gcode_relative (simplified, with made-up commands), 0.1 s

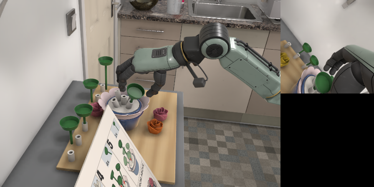R 595 157 176, 37 -22 -91, 90 32 29, 61, tips 20 15 149, 31 96 150, 8 97 150, -13 51 69. Camera 359 838 603, 27 -81 -52, -94 -34 5

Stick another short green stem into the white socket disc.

G91 G1 X-2.6 Y2.4 Z8.1 A0.0 B0.0 C0.0 S76.4
M100 (middle) 0.0 0.9 0.0
M100 (ring) 0.0 -0.5 1.3
